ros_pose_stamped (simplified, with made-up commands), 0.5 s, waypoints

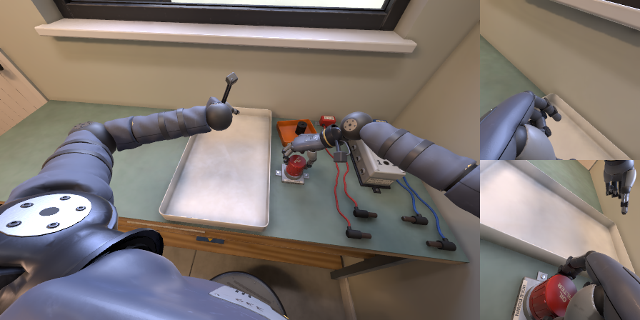R 557 24 75, 0 0 -100, -3 100 0, 50, tips 15 14 124, 24 79 126, 6 79 125, -10 40 61, -21 40 55. L 620 327 171, 77 -14 -62, -18 -98 0, 40, tips 15 -9 125, 15 -84 125, 6 -44 74, -10 -40 66, -21 -40 59. Base. Head 26 51. Camera 118 33 577, 56 28 -78, 44 -90 0
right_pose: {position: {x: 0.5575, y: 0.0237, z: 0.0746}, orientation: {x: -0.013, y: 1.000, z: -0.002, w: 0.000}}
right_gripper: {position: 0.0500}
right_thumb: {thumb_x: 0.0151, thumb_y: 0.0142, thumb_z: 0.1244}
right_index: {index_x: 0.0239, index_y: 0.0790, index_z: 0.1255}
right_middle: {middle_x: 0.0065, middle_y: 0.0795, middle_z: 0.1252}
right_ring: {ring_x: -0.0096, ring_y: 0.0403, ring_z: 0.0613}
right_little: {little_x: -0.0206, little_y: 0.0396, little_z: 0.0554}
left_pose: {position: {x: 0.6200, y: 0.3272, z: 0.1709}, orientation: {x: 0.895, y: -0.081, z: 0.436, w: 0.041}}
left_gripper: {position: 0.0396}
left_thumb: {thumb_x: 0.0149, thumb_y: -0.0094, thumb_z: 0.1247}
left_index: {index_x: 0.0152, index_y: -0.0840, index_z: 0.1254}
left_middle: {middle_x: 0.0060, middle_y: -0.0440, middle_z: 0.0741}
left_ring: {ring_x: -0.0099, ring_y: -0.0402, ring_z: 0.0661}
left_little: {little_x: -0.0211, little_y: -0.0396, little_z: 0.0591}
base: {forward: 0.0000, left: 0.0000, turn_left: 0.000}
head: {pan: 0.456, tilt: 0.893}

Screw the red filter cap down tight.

right_pose: {position: {x: 0.5579, y: 0.0229, z: 0.0745}, orientation: {x: 0.314, y: 0.949, z: -0.002, w: 0.003}}
right_gripper: {position: 0.0350}
right_thumb: {thumb_x: 0.0181, thumb_y: 0.0470, thumb_z: 0.1163}
right_index: {index_x: 0.0220, index_y: 0.0615, index_z: 0.1224}
right_middle: {middle_x: 0.0061, middle_y: 0.0609, middle_z: 0.1200}
right_ring: {ring_x: -0.0095, ring_y: 0.0412, ring_z: 0.0567}
right_little: {little_x: -0.0209, little_y: 0.0404, little_z: 0.0523}
left_pose: {position: {x: 0.6202, y: 0.3275, z: 0.1703}, orientation: {x: 0.896, y: -0.081, z: 0.436, w: 0.041}}
left_gripper: {position: 0.0392}
left_index: {index_x: 0.0145, index_y: -0.0846, index_z: 0.1252}
left_middle: {middle_x: 0.0060, middle_y: -0.0440, middle_z: 0.0742}
left_ring: {ring_x: -0.0099, ring_y: -0.0402, ring_z: 0.0656}
left_little: {little_x: -0.0208, little_y: -0.0396, little_z: 0.0591}
base: {forward: -0.0001, left: 0.0000, turn_left: -0.001}
